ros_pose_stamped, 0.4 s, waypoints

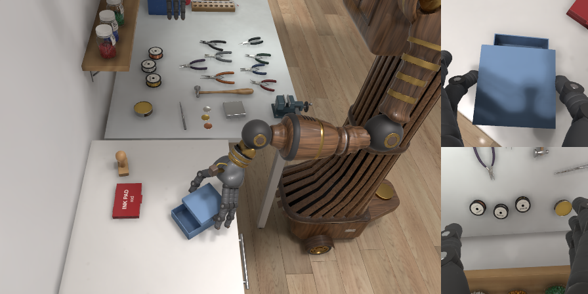R 699 -238 1115, 0 0 -100, 0 100 0, 126, tips 0 -75 145, 23 74 147, 0 74 147, -23 74 147. L 617 470 930, 53 36 -77, 56 -83 0, 88, tips 0 57 145, 23 -78 145, 0 -49 147, -23 -78 145. Camera 671 1008 1782, -9 -65 -75, -100 7 7
right_pose: {position: {x: 0.6986, y: -0.2379, z: 1.1148}, orientation: {x: -0.001, y: -1.000, z: 0.000, w: 0.000}}
right_gripper: {position: 0.1261}
right_thumb: {thumb_x: 0.0000, thumb_y: -0.0753, thumb_z: 0.1451}
right_index: {index_x: 0.0230, index_y: 0.0736, index_z: 0.1467}
right_middle: {middle_x: 0.0000, middle_y: 0.0736, middle_z: 0.1467}
right_ring: {ring_x: -0.0230, ring_y: 0.0736, ring_z: 0.1467}
left_pose: {position: {x: 0.6167, y: 0.4703, z: 0.9298}, orientation: {x: -0.899, y: -0.274, z: -0.326, w: 0.100}}
left_gripper: {position: 0.0878}
left_thumb: {thumb_x: 0.0000, thumb_y: 0.0565, thumb_z: 0.1451}
left_index: {index_x: 0.0230, index_y: -0.0779, index_z: 0.1448}
left_middle: {middle_x: 0.0000, middle_y: -0.0489, middle_z: 0.1466}
left_ring: {ring_x: -0.0230, ring_y: -0.0778, ring_z: 0.1452}

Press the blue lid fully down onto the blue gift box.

right_pose: {position: {x: 0.6994, y: -0.2374, z: 1.1145}, orientation: {x: -0.001, y: -1.000, z: 0.000, w: 0.000}}
left_pose: {position: {x: 0.6256, y: 0.4723, z: 0.9290}, orientation: {x: -0.900, y: -0.272, z: -0.326, w: 0.104}}
left_gripper: {position: 0.0731}
left_thumb: {thumb_x: 0.0000, thumb_y: 0.0473, thumb_z: 0.1452}
left_index: {index_x: 0.0230, index_y: -0.0776, index_z: 0.1450}
left_middle: {middle_x: 0.0000, middle_y: -0.0340, middle_z: 0.1463}
left_ring: {ring_x: -0.0230, ring_y: -0.0774, ring_z: 0.1454}
